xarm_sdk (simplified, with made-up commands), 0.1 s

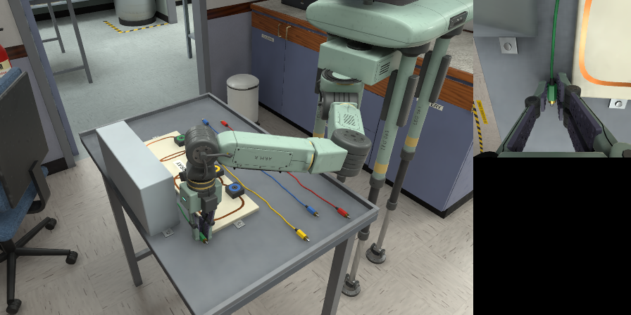R 847 53 859, 9 -1 -100, -99 12 -9, 13. Base. Camera 1191 581 1531, -54 -61 -59, -74 67 -2
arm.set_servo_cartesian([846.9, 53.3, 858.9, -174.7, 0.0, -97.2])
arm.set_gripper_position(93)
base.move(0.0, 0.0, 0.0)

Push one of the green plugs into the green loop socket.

arm.set_servo_cartesian([841.6, 55.7, 866.9, -174.8, 0.5, -98.2])
arm.set_gripper_position(0)
